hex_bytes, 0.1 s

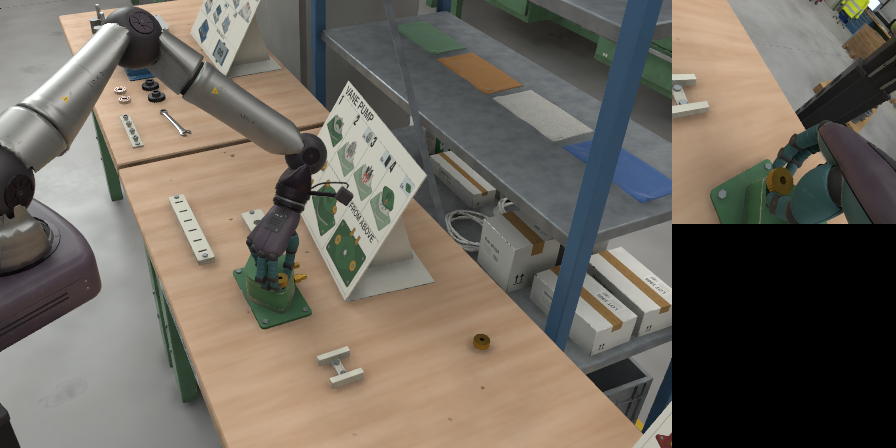R -98 845 991, 0 100 0, -54 0 -84, 22, tips 15 27 124, 24 65 125, 6 64 125, -10 43 56, -22 42 51. Base. Camera 927, 0 59 81, 100 -1 0

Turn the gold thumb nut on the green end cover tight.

800800800800800800BEB7F37E48007F681B801800829802800800800800800800800800800
